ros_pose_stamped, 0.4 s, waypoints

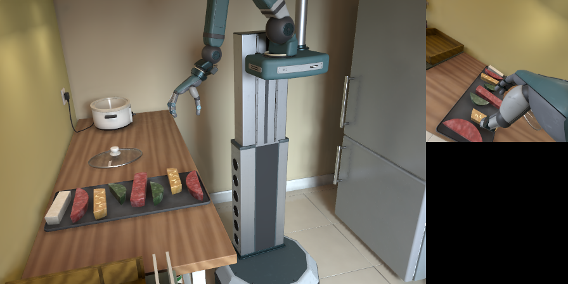R 137 -428 329, 22 -4 -97, -17 -99 0, 70, tips 15 5 125, 21 89 125, 4 90 125. Base. Camera 1324 -736 711, -87 30 -38, 34 94 -4
pose: {position: {x: 0.1371, y: -0.4277, z: 0.3287}, orientation: {x: 0.990, y: -0.086, z: 0.113, w: 0.010}}
gripper: {position: 0.0699}
thumb: {thumb_x: 0.0150, thumb_y: 0.0045, thumb_z: 0.1245}
index: {index_x: 0.0211, index_y: 0.0893, index_z: 0.1255}
middle: {middle_x: 0.0041, middle_y: 0.0895, middle_z: 0.1253}
base: {forward: 0.0000, left: 0.0000, turn_left: 0.000}

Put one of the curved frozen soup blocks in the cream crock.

pose: {position: {x: 0.1374, y: -0.4276, z: 0.2328}, orientation: {x: 0.990, y: -0.085, z: 0.114, w: 0.010}}
gripper: {position: 0.0700}
thumb: {thumb_x: 0.0152, thumb_y: 0.0043, thumb_z: 0.1245}
index: {index_x: 0.0211, index_y: 0.0896, index_z: 0.1257}
middle: {middle_x: 0.0041, middle_y: 0.0897, middle_z: 0.1254}
base: {forward: -0.0001, left: 0.0000, turn_left: 0.000}
